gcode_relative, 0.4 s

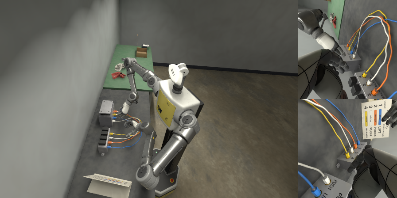R 369 -353 1023, 54 -46 -70, 41 87 -26, 42, tips 12 11 131, 16 91 132, 7 47 80, -11 44 71. L 380 -86 1088, 69 -17 -70, 29 95 6, 84, tips 10 -1 134, 25 -102 137, 7 -100 135, -11 -102 131. Base. Camera 642 624 2108, -39 -65 -65, -90 43 10

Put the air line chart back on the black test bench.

T1 G91 G1 X0.0 Y0.0 Z0.0 A0.0 B0.0 C0.0 S41.9
T2 G91 G1 X22.5 Y26.9 Z7.4 A1.2 B3.8 C20.2 S56.6
T2 M100 (thumb) 1.9 -12.0 0.2
T2 M100 (index) -0.1 9.9 0.1
T2 M100 (middle) 0.0 14.4 0.0
T2 M100 (ring) 0.1 13.9 0.1
